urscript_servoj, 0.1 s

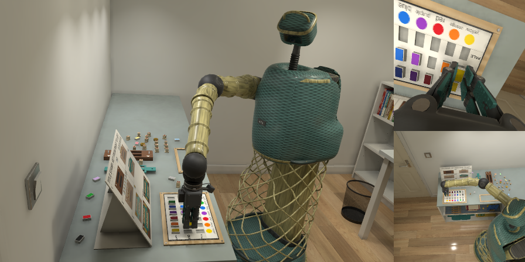R joints 104 -21 49 49 -46 -68 77, 811 353 54, -1 0 -100, 36 93 0, 18. Torso joints 611. Base. Camera 1332 1163 799, -50 -78 -37, -86 50 9
servoj([1.8099, -0.3696, 0.8496, 0.8511, -0.8073, -1.1788, 1.3430])
rq_move(214)
set_torso([0.611])
set_base([0.000, 0.000, 0.0000])

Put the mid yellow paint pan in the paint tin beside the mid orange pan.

servoj([1.7982, -0.3770, 0.8362, 0.8421, -0.8102, -1.1690, 1.3507])
rq_move(254)
set_base([0.000, 0.000, -0.0002])
